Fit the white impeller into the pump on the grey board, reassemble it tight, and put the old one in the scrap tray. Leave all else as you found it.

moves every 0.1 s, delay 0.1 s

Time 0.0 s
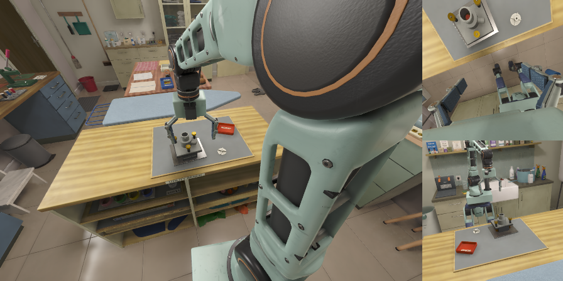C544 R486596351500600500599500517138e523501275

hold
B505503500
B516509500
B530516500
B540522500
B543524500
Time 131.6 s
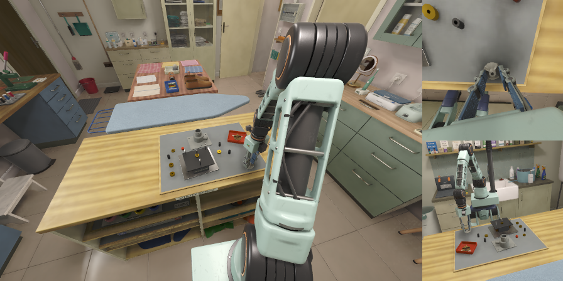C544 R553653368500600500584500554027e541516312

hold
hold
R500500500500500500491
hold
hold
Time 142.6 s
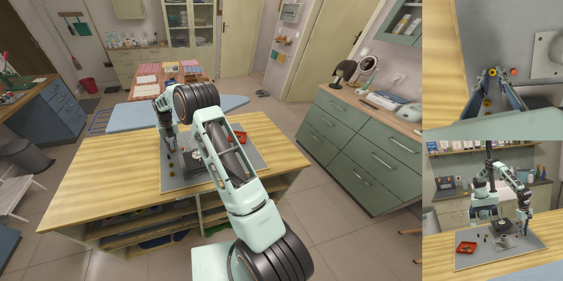C544 R448653392500600500586500551020e493544329

R500489500
R500480500
R500472500
R504463498
R509459494
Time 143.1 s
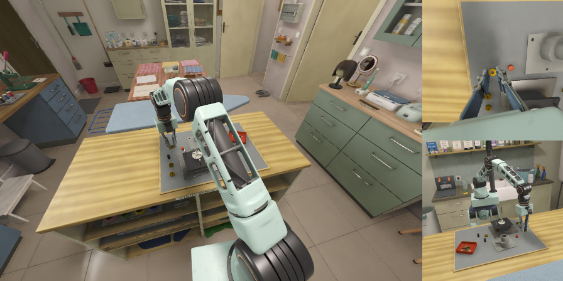C544 R448643392500600500586500551020e494541327

R519459489
R529463484
R536473480
R538484478
R535492480
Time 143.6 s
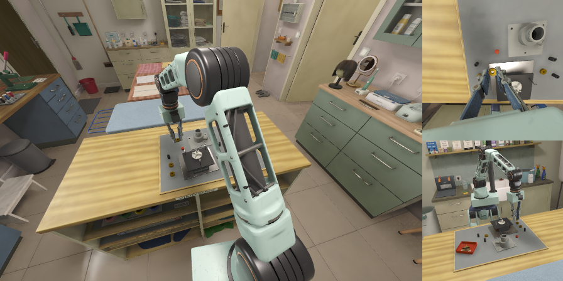C544 R462625385499600500586500551020e504524317

R531496482
R529500483499499499500
R529502483
R528503484
R524504486500500500500
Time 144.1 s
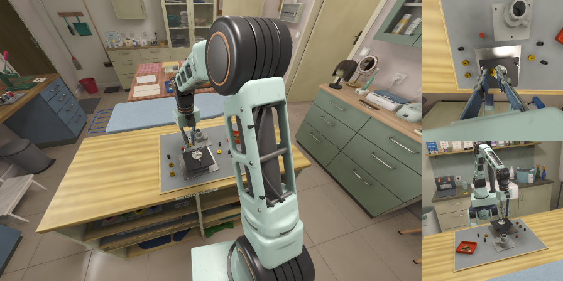C544 R480624374500600500586500552020e515513305

R516506491
R508506496
R502504499
hold
hold
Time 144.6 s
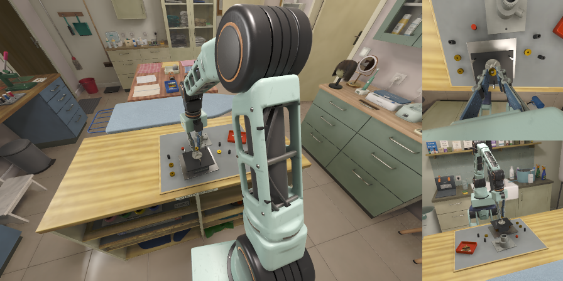C544 R485626371500600500586500552020e517512303

R500501500
R500502500
R501504499
R501505499
R500505500
R500505500
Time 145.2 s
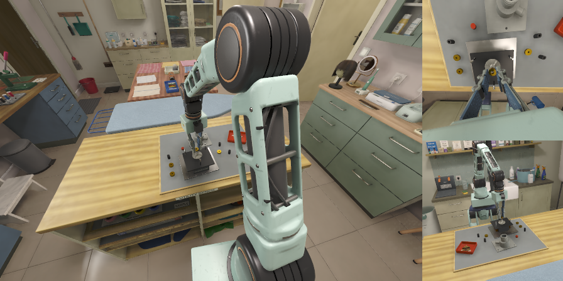C544 R485628371500600500586500552020e517512304

R500505500
R500505500
R500505500
R500505500
R500505500
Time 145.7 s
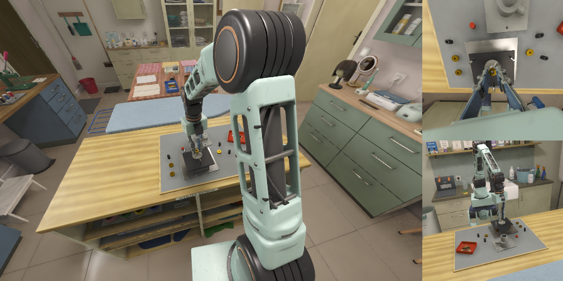C544 R485631371500600500586500552020e517513305

R500505500
R500504500
R500502500
hold
hold
R500502500500500500512
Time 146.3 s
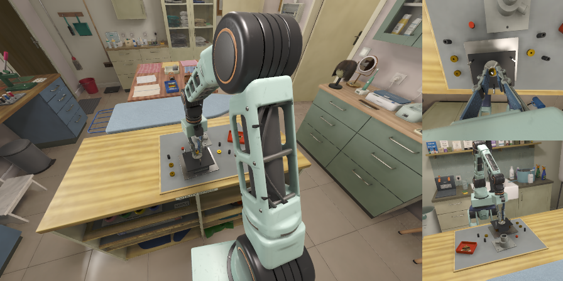C544 R485632371500600500586500552020e516513306

hold
hold
hold
hold
hold
hold
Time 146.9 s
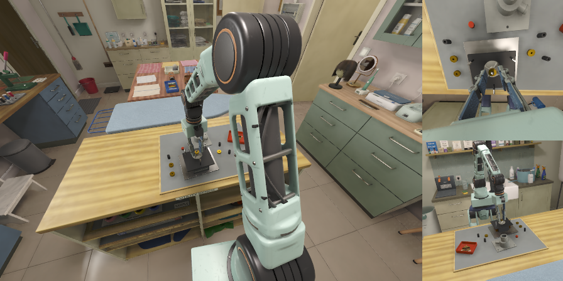C544 R485633371500600500586500552032e516513306

hold
R500495500
R500489500
R499483501
R497480503
R491484510
